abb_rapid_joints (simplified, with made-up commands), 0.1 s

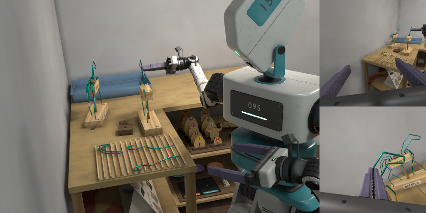R joints -46 40 134 57 -77 89 -28, -29 -823 1113, 88 -47 0, -37 -69 -62, 3. L joints 14 21 6 135 -83 82 -24, 349 54 1089, 16 -98 -15, -98 -17 8, 128. Torso joints 334. Base. Camera 1067 683 1639, -57 -73 -37, -77 64 -7
T_ROB_R: MoveAbsJ [-46.1,40.3,133.7,57.1,-77.1,89.2,-27.6], v10, fine, tool0;
T_ROB_R: g_MoveTo 3.3;
T_ROB_L: MoveAbsJ [14.3,21.2,6.3,135.5,-83.0,82.4,-23.7], v10, fine, tool0;
T_ROB_L: g_MoveTo 128.0;
Set_torso [334.4];
Set_base [0.0,0.0,0.0];

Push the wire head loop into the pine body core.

T_ROB_R: MoveAbsJ [-46.1,40.4,133.7,57.0,-77.2,89.2,-27.7], v10, fine, tool0;
T_ROB_R: g_MoveTo 0.3;
Set_base [0.2,0.0,0.0];
